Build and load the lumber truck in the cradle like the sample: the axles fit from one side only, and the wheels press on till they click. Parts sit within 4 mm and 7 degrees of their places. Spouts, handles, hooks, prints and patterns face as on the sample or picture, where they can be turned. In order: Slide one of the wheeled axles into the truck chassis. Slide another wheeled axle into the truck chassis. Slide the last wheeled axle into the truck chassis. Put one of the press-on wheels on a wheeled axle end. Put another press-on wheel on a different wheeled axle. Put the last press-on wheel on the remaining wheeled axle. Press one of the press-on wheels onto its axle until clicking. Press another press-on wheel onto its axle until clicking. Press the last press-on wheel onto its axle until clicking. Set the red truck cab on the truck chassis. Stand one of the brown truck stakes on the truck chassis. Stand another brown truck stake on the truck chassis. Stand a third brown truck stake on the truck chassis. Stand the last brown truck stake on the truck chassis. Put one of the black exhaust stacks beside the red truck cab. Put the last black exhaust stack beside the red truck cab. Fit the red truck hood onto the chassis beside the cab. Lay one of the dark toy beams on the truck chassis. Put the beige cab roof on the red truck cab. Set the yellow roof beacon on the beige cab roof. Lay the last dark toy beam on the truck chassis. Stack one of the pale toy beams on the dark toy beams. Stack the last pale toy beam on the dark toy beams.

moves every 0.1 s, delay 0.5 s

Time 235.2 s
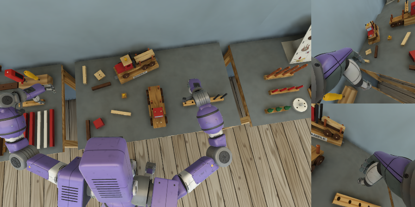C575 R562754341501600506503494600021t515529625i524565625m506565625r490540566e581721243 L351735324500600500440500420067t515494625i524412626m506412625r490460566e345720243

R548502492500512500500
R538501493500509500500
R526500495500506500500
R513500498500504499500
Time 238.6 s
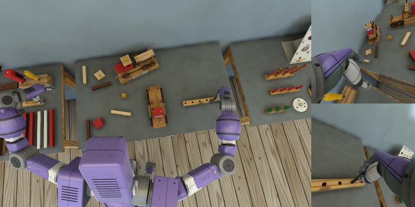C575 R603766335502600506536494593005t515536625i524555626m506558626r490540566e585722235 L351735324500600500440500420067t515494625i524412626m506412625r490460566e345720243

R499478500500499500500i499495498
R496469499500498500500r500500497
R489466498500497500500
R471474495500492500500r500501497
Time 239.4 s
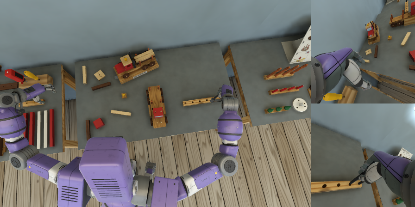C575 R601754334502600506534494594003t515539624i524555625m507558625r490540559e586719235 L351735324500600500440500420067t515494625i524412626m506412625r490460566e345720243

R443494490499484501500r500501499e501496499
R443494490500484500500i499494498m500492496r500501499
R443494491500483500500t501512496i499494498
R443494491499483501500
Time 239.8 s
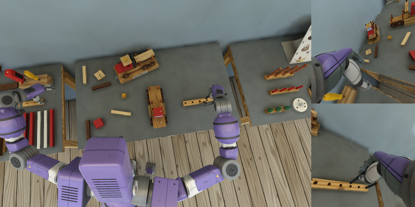C575 R578749330501600506512493599002t515539624i524554625m506558625r490542557e587718231 L351735324500600500440500420067t515494625i524412626m506412625r490460566e345720243

R443493491499484501500
R444493490500484501500
R444494490500484501500
R443494490500483500500e490500521
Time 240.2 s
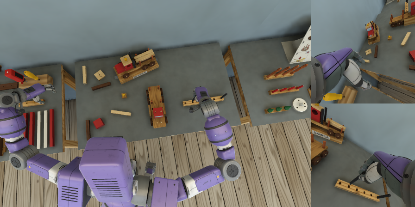C575 R557747326500600506491494599002t515539624i524554625m506558625r490543556e587718232 L351735324500600500440500420067t515494625i524412626m506412625r490460566e345720243

R443494491500483500500e488500523
R445493491500484500500e486500525
R444495491500484501500e483501527
R451502492500486501500
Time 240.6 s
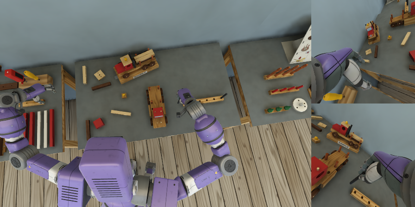C575 R530744321498600506466494594002t515539624i524554625m506558625r490543555e584719238 L351735324500600500440500420067t515494625i524412626m506412625r490460566e345720243

R459508493500488500500
R475516495499493500500
R490519498
R499514500
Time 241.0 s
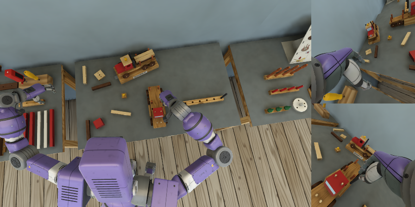C575 R507742317497600505445494583002t515539624i524554625m506558625r490543555e578719249 L351735324500600500440500420067t515494625i524412626m506412625r490460566e345720243

hold
R500500500
hold
hold
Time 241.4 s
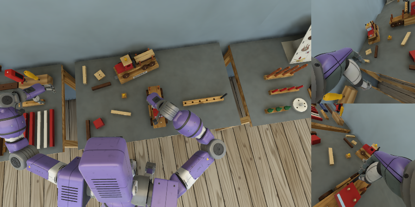C575 R498747316497600504438495578002t515539624i524554625m506558625r490543555e574722254 L351735324500600500440500420067t515494625i524412626m506412625r490460566e345720243

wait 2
R500501499501499500500
R500502498
R501503497501500500500t500513495
R501504498
R501506499501500500500
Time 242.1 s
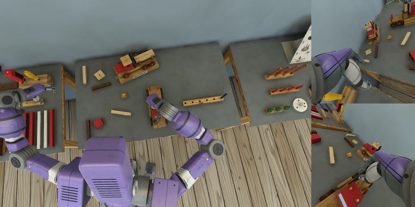C575 R498749316496600504438494578002t515539624i524554625m506558625r490543555e574723253 L351735324500600500440500420067t515494625i524412626m506412625r490460566e345720243

R500506500
R500505500
R500505500
R500505500
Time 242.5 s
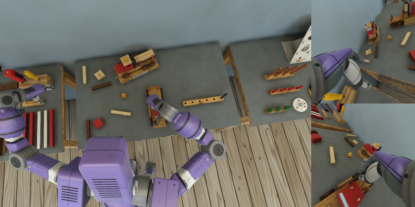C575 R498750315496600506438493578002t515539624i524554625m506558625r490543555e575724252 L351735324500600500440500420067t515494625i524412626m506412625r490460566e345720243

R500506500
R500507500
R500507500
R500508499
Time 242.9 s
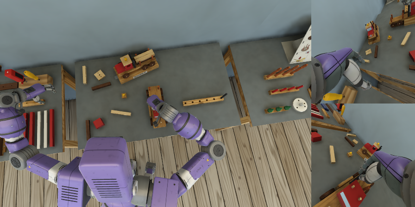C575 R498752315496600506438493578002t515539624i524554625m506558625r490543555e575725251 L351735324500600500440500420067t515494625i524412626m506412625r490460566e345720243

R500508499
R500507500
R500505500
R500504500
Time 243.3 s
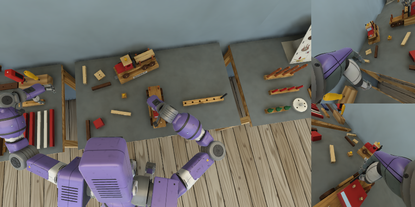C575 R498754315496600507438492578001t515540624i524554625m506558625r490543555e575726251 L351735324500600500440500420067t515494625i524412626m506412625r490460566e345720243

hold
hold
hold
Rt500506498i499498499m500496498
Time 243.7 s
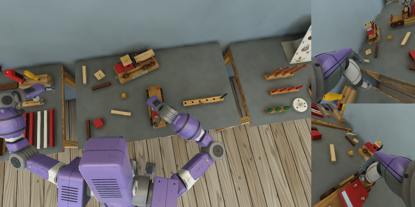C575 R498755315496600507438492578001t515540624i524554625m506558625r490543555e575727251 L351735324500600500440500420067t515494625i524412626m506412625r490460566e345720243

R500503500t500499500i500499500m500499500
R500502500i500501500m500501500
R501500500t500498500i500502500m500501500
R501492500t500498500i500502500m500502500
R500481500t500496500i500503500m500502500
R499471500t500491500i500509500m500507500r500499504
R503469500500501500500r500499505
R520476503500506500500i500505500m500503500r500499506e508485494
R538487507500512500500m500499500r500499505e515488482
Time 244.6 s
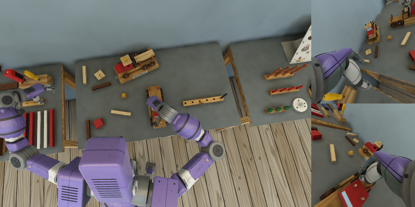C575 R499754315496600506438493578006t515538624i524557625m506561625r490543555e575726251 L351735324500600500440500420067t515494625i524412626m506412625r490460566e345720243

R550497509500516500500r500499505
R554504509500517501500
R555507510500518500500r500499502
R555507510500518500500
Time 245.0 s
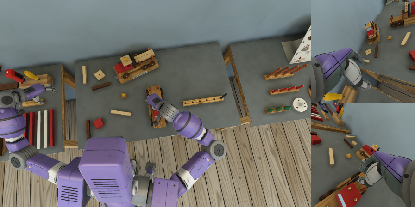C575 R504742316497600507442493581022t514529624i524565625m506567625r490542561e576721252 L351735324500600500440500420067t515494625i524412626m506412625r490460566e345720243

R554506510500517500500
R556506510500518500500
R554507509500518500500
R554507509500518500500e506497486
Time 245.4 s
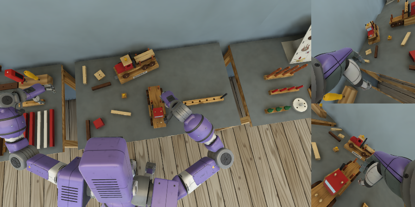C575 R523743319497600507461492592021t515529624i524565625m506565625r490541565e583719241 L351735324500600500440500420067t515494625i524412626m506412625r490460566e345720243

R555507510500518500500e504496491
R555506510500518499500e503497493
R555507510500518499500
R553507510500517500500
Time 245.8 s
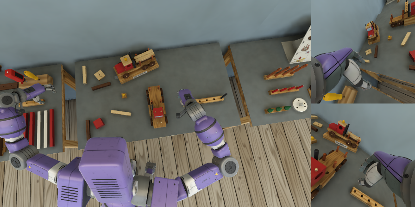C575 R546746324499600507486492599021t515529624i524565625m506565625r490540566e586719233 L351735324500600500440500420067t515494625i524412626m506412625r490460566e345720243

R553507510500517500500
R554507510500518500500
R554508510500518500500
R554507509500518499500
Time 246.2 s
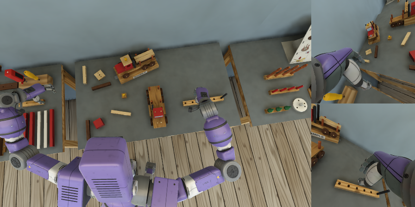C575 R569749328501600507512493599021t515529624i524565625m506565625r490540566e588718230 L351735324500600500440500420067t515494625i524412626m506412625r490460566e345720243

R550507509499516499500
R547506509500515500500e492498519
R537505507500512500500e493496516
R526503505500509499500
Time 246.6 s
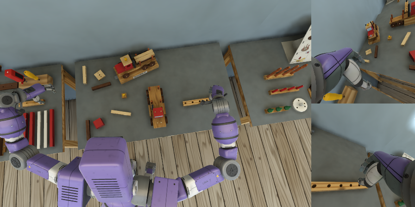C575 R595752333501600506540494592021t515529624i524565625m506565625r490540566e587719233 L351735324500600500440500420067t515494625i524412626m506412625r490460566e345720243

R513502503
hold
hold
hold
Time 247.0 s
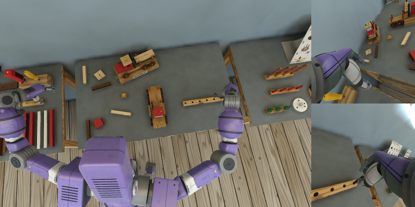C575 R612754336502600505556495583021t515529624i524565625m506565625r490540566e583718240 L351735324500600500440500420067t515494625i524412626m506412625r490460566e345720243

hold
hold
hold
R500508501500501500500
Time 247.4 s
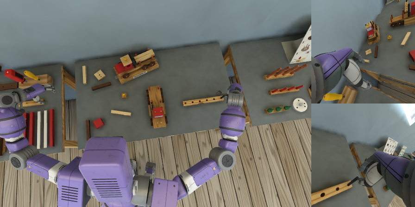C575 R615755337503600505559494581021t515529624i524565625m506565625r490540566e582718242 L351735324500600500440500420067t515494625i524412626m506412625r490460566e345720243

R500516501
R500521501
R501520501
R501517501
R501513500
R501507500
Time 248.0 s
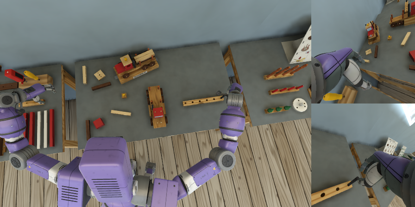C575 R615757337503600505559494580021t515529624i524565625m506565625r490540566e582719242 L351735324500600500440500420067t515494625i524412626m506412625r490460566e345720243

R500503500
hold
hold
hold
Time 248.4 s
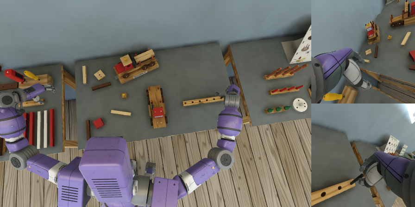C575 R615765337503600505559494580021t515529624i524565625m506565625r490540566e582722242 L351735324500600500440500420067t515494625i524412626m506412625r490460566e345720243

Rt500503500i500496500m500495500
hold
Rt500503501i499496500m500495500
Rt500503501i499496500m500495500
Rt500503500i500496500m500495500
Rt500505500i500496500m500495500
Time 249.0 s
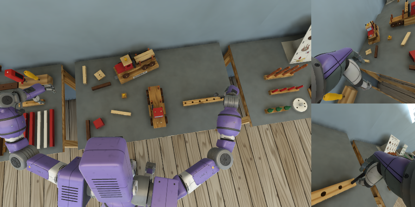C575 R615766337503600505559494580020t515529624i524564625m506564625r490540566e582722242 L351735324500600500440500420067t515494625i524412626m506412625r490460566e345720243

Rt500505500i500496500m500495500
Rt500505500i500495500m500495500
Rt501503499i500499499m500499499
Rt501509497i499497498m500498498r500500498
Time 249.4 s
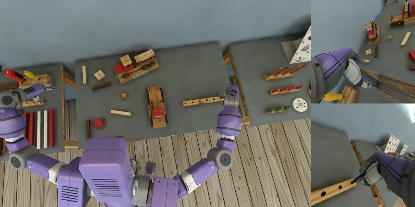C575 R615766337503600505559494580011t515533625i523559625m506558625r490540566e582722242 L351735324500600500440500420067t515494625i524412626m506412625r490460566e345720243

Rt502514494i498495497m500495496r500500497
Rt501514495i498493498r500500497
R500494500i498491497m499494497r500500497
R500484500r500500497
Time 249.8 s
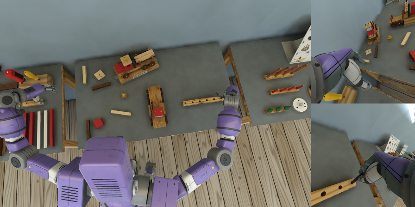C575 R615766337503600505559494580004t515535625i524556626m506553626r490540566e582722242 L351735324500600500440500420067t515494625i524412626m506412625r490460566e345720243

R498473500r500500497
R493465499500498500500m500496498r500501497
R480469497500493500500
R463481494500486500500t502512496m501498500r500501498
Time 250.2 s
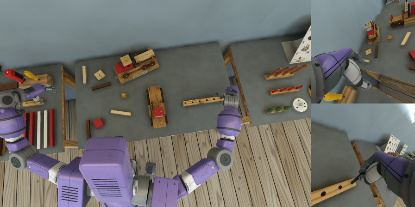C575 R615766337503600505559494580003t515538624i524557625m506554625r490540563e582722242 L351735324500600500440500420067t515494625i524412626m506412625r490460566e345720243

R450490491500481500500e510497479
R445494490500480500500r500501498
R445494490500480501500
R445495491499480501500
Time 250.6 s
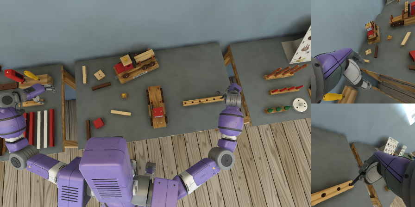C575 R612753337503600505556494583000t514538624i524556625m505551623r490541558e583718241 L351735324500600500440500420067t515494625i524412626m506412625r490460566e345720243

R444494491499479501500
R445494491500479501500
R446494490500480501500
R446495490500480501500e500498501
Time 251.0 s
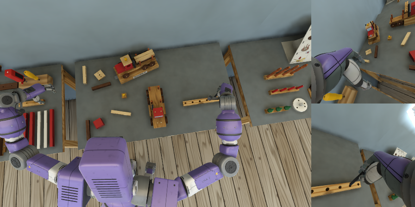C575 R590749333502600506532493595000t515538624i524557625m506551624r490542556e587718233 L351735324500600500440500420067t515494625i524412626m506412625r490460566e345720243

R445495491499480500500
R445494491499480500500
R444494491500479501500t502510497m500500499r500501499
R445494491500479501500t502508498m500501500
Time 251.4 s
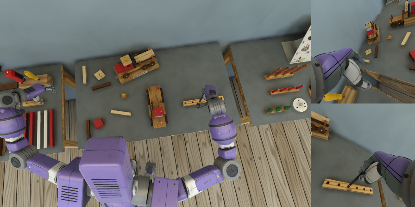C575 R570747329501600507506493600000t515538624i524557625m506551624r490542556e587718231 L351735324500600500440500420067t515494625i524412626m506412625r490460566e345720243

R446493491500480501500t502510497m499500500
R446493491500480501500e490499521
R449498491500481500500
R454505492500483500500m501499500
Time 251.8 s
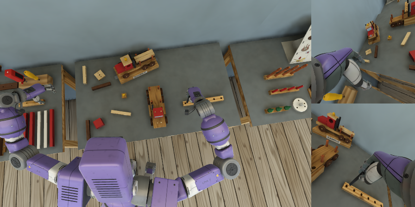C575 R544744324499600506474494596000t515538624i524557625m506551624r490542556e586718235 L351735324500600500440500420067t515494625i524412626m506412625r490460566e345720243

R466513494499488500500t502511496i498490496
R483518497500494501500
R496517499i497489496
R501509500500500500500
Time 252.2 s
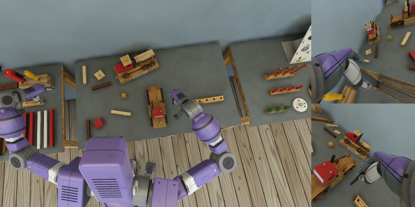C575 R524742321497600506450494586000t515539624i524557625m505551624r490543555e582719243 L351735324500600500440500420067t515494625i524412626m506412625r490460566e345720243

hold
R500499500500500500500
R500500500
hold
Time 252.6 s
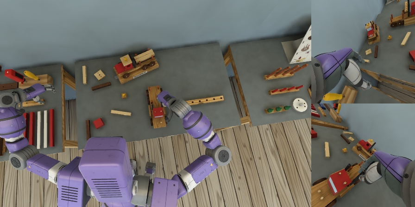C575 R513748318496600505438493578000t515539624i525556625m506551625r490543555e580722246 L351735324500600500440500420067t515494625i524412626m506412625r490460566e345720243

hold
hold
R501501499501500502500
R502502497502500504500
